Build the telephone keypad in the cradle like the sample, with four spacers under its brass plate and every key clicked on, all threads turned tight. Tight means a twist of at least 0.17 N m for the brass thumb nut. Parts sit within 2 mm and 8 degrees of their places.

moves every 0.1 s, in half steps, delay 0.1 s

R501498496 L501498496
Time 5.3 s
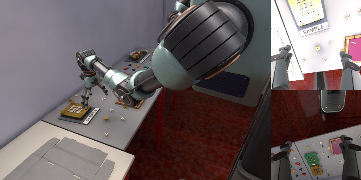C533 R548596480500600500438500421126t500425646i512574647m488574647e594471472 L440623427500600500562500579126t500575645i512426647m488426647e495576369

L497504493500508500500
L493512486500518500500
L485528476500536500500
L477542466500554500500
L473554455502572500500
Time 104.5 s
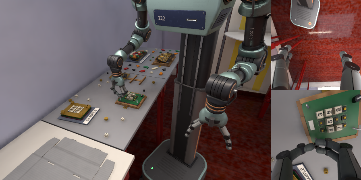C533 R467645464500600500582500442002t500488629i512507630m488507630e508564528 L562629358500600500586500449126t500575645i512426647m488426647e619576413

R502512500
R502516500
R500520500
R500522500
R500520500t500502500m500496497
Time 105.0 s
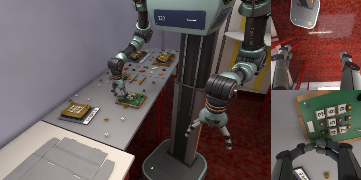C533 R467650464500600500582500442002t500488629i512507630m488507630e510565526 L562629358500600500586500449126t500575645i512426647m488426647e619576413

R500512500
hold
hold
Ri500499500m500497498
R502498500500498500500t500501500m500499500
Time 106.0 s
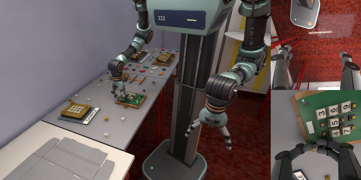C533 R467652464500600500581500442008t500484630i512509630m488510630e511566524 L562629358500600500586500449126t500575645i512426647m488426647e619576413

Rt500490500i500515500m500515500
hold
R500494500
R498480500
R494466501t500500499
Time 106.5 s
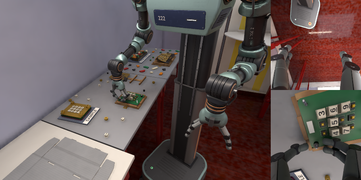C533 R467651464500600500581500442034t500473630i512524631m488525630e511566524 L562629358500600500586500449126t500575645i512426647m488426647e619576413

R470458504500504500500
R444456510500510500500
R413468513500514500500
R390482514500516500500
R379490518500518500500
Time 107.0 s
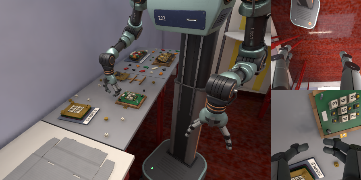C533 R452642467500600500577500436034t500474629i512525631m488525630e494560531 L562629358500600500586500449126t500575645i512426647m488426647e619576413

R381496518500518500500
R385502517500518500500
R396508516500516502500
R411514513500514502500
R430520511500512500500
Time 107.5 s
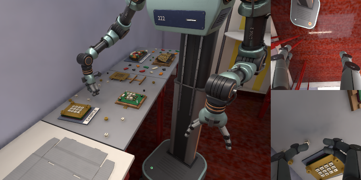C533 R420643471500600500565500424034t500474629i512525631m488525630e473556526 L562629358500600500586500449126t500575645i512426647m488426647e619576413

R457522507
R478520505502504502500
R493514503
R500508500
hold
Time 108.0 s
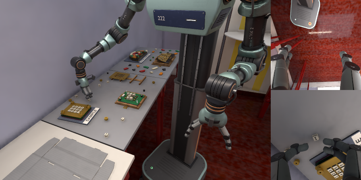C533 R411648473500600500561500421034t500474629i512525631m488525630e470560518 L562629358500600500586500449126t500575645i512426647m488426647e619576413

hold
hold
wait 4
R504496501
hold
hold
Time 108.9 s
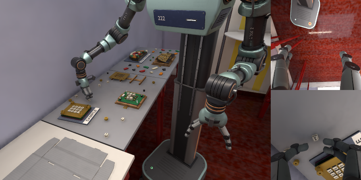C533 R411648473500600500561500421034t500474629i512525631m488525630e470561517 L562629358500600500586500449126t500575645i512426647m488426647e619576413

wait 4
R502504500500498500500t500505500i500495500m500495500
R502514498
R500522498500498500500t500505500i500495500
R500524498i500495500m500495500
R502522500500498500500t500502500i500495500m500495500
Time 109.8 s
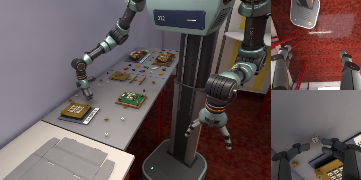C533 R411651473500600500562500422026t500478629i512520631m488521630e471563515 L562629358500600500586500449126t500575645i512426647m488426647e619576413

R502514500t500502500i500495500
R502506500t500503500i500495500m500495500
Rt500504500i500495500m500495500
Rt500504500i500495500
Rt500504500i500495500m500495500
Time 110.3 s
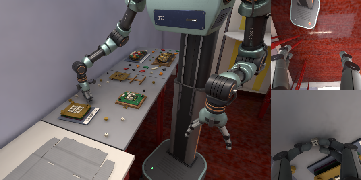C533 R411655473501600500563500422016t500482629i512514631m488515630e471564513 L562629358500600500586500449126t500575645i512426647m488426647e619576413

Rt500504500i500495500m500495500
Rt500504500i500495500
Rt500499499i500500499m500495500
Rt500499499i500500499m500495500
Rt500502499i500498499m500501500
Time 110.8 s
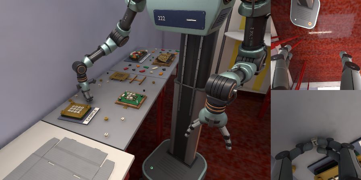C533 R411655473500600500563500422008t500484630i512510631m488508630e471564513 L562629358500600500586500449126t500575645i512426647m488426647e619576413

Rt500504499i500496499m500500499
Rt500505499
Ri500496498
hold
hold
R502488500
